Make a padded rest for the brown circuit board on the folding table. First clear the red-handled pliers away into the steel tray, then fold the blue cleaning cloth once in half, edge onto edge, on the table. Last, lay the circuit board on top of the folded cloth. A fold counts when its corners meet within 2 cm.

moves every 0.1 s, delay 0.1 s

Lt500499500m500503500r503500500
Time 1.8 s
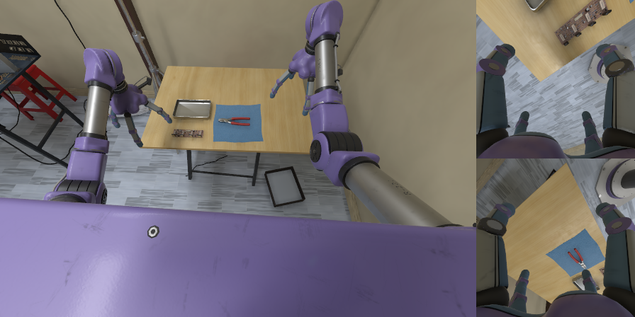C561 R561642409500600500401500489195t500390679i609500679m500609679r391500679 L395660384500600500599500511195t500610679i610500679m500390679r390500679

Lt500494501m500509502r509500502
Lt500469508m500520505r520500505
Lt500469508m500520505r520500505
Lt500469505m500520504r520500504
Lt500481501m500520502r520500502
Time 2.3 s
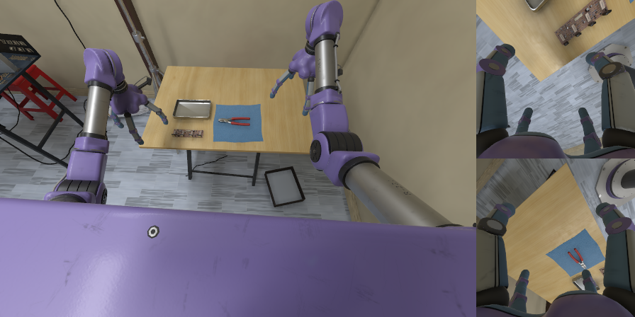C561 R561642409500600500401500489195t500390679i609500679m500609679r391500679 L395660384500600500599500511157t500584686i610500679m500407683r407500683

Lt500486499m500520501r520500501
Lt500489498m500520500r520500500
Lt500490498m500520499r520500499
Lt500489497m500516498r519500498
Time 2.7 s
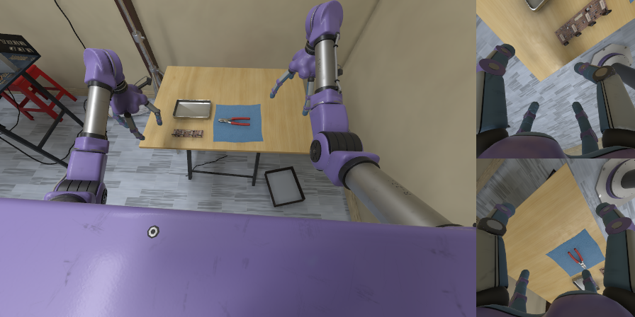C561 R561642409500600500401500489195t500390679i609500679m500609679r391500679 L395660384500600500599500511112t500563686i610500679m500431685r431500685

Lt500489496m500512498r519500497
Lt500489495m500509497r519500496
Lt500493496m500507497r519500495
Lm500506497r518500494
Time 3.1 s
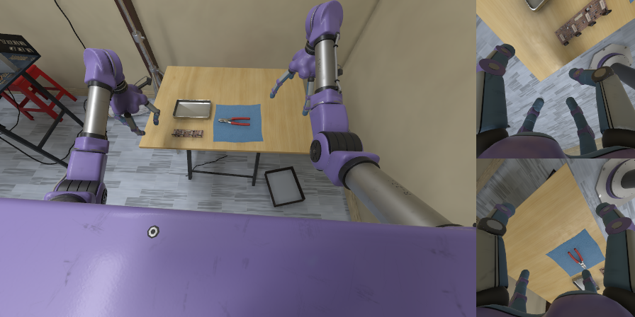C561 R561642409500600500401500489195t500390679i609500679m500609679r391500679 L395660384500600500599500511080t500548681i610500679m500449683r455500682

Lm500504498r518500493
L499501500r517500492
L498502500500500501500r517500491
L497503501500499502500r516500490
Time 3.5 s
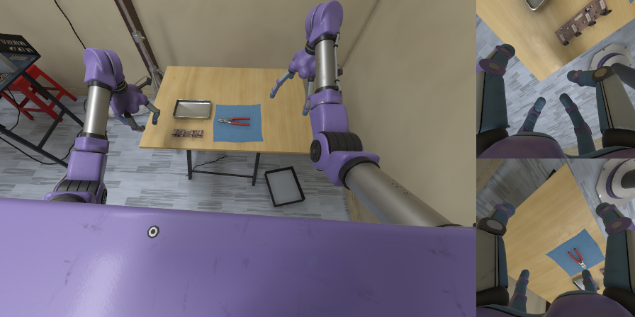C561 R561642409500600500401500489195t500390679i609500679m500609679r391500679 L394660384500600500599500511071t500545679i610500679m500454680r477500674

L496503501501499503500r515500490
L495504501501499504500r514500489
L494506501501499505500r514500488
L493507502501498506500r513500488
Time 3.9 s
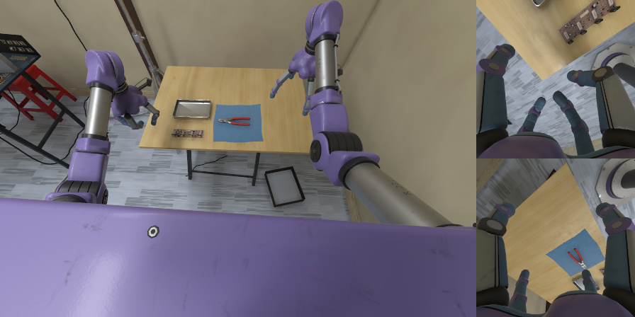C561 R561642409500600500401500489195t500390679i609500679m500609679r391500679 L393661385496600501599504512070t500545679i610500679m500455679r496500662

L492507501501498507500r512500487
L490507501501498508500r511500486
L489507501501498508500r510500486
L489508501501498509500r509500486
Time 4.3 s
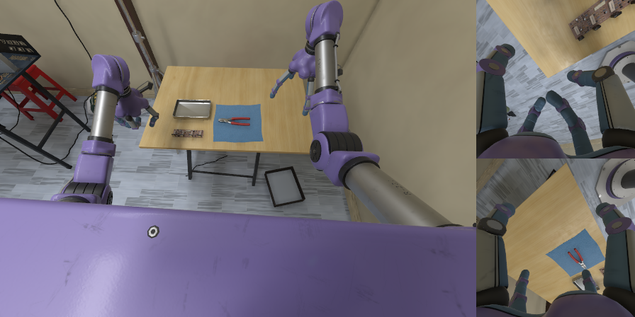C561 R561642409500600500401500489195t500390679i609500679m500609679r391500679 L388664386486599502598514515070t500545679i610500679m500455679r511500646

L488508501501498510500r508500485
L487507501501498511500r508500485
L486506501502498512500r507500485
L486505501502499513500r504500487
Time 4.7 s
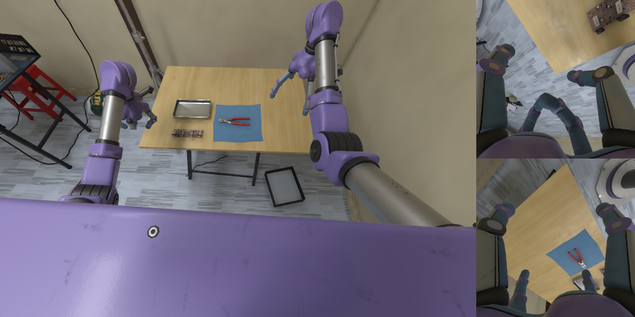C561 R561642409500600500401500489195t500390679i609500679m500609679r391500679 L383668386472596503595527518070t500545679i610500679m500455679r522500628

L485504500502499514500r502500490
L485504500502499515500
L486502500502499515500
L487500500502499516500r500500499
